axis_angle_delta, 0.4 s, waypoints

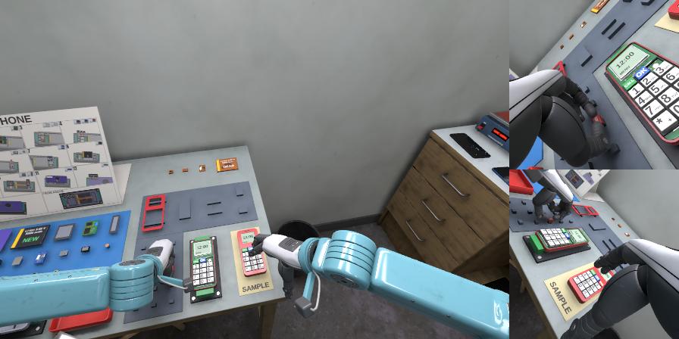R 348 51 908, -11 14 -98, 57 82 6, 96, tips 15 -12 123, 21 106 124, 4 106 125. L 318 298 831, 1 1 -100, -89 -45 -1, 3, tips 18 -33 106, 19 -58 107, 7 -44 71. Base. Camera 119 22 1455, 68 19 -71, 27 -96 0

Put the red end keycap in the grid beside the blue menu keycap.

right position: 0.0 0.0 0.0
left position: 0.2 -0.3 1.6; rotation: -0.04 0.10 -0.99 5.0; gripper: 0.0; thumb: 0.1 -0.6 -0.2; index: 0.0 0.6 -0.2; middle: 0.0 0.0 -0.5
base: 0.0 0.0 0.0
